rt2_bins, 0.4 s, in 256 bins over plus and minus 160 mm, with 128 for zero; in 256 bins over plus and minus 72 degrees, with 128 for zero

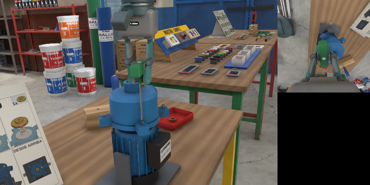R 765 223 312, 3 -1 -100, 97 25 2, 20. Base. Camera 490 680 451, 50 -81 -31, -86 -51 -5

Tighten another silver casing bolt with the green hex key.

0 127 128 128 128 128 218 224 128 128 128
